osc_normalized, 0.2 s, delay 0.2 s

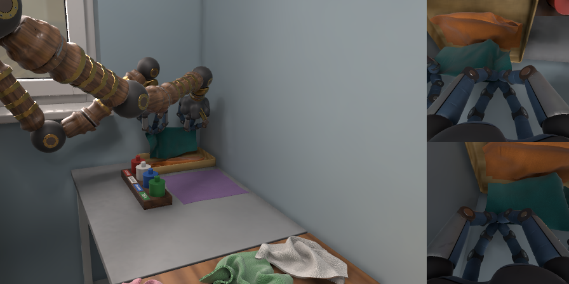R 887 211 931, 21 52 -83, -56 76 33, 8, tips 0 -15 175, 13 -2 174, -1 12 174, -12 0 173. L 721 241 935, 24 31 -92, -81 -46 -37, 6, tips 0 14 175, 13 2 175, -1 -11 174, -12 0 176. Base. Camera -47 -1023 1341, 63 72 -30, 76 -65 3

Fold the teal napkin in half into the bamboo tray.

[-0.003, -0.018, 0.009, -0.015, -0.006, -0.005, 1.00, 0.000, 0.000, 0.000, 0.000, 0.000, 0.000, 0.000, 0.000, 0.000, 0.000, 0.000, 0.000, 0.001, -0.001, 0.018, 0.009, 0.002, -0.005, 1.00, 0.000, 0.000, 0.000, 0.000, 0.000, 0.000, 0.000, 0.000, 0.000, 0.000, 0.000, 0.000, 0.000, 0.000, 0.000]
